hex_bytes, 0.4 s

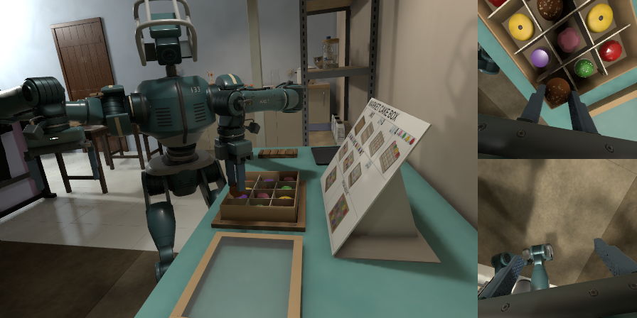R -432 211 642, 0 100 0, -93 0 -36, 110. L -31 277 689, 0 100 0, 53 1 -85, 36. Base. Camera 373, -3 29 96, 100 9 0

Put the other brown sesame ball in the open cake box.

80080080080080080000079B81A81C800800800AEA800800800
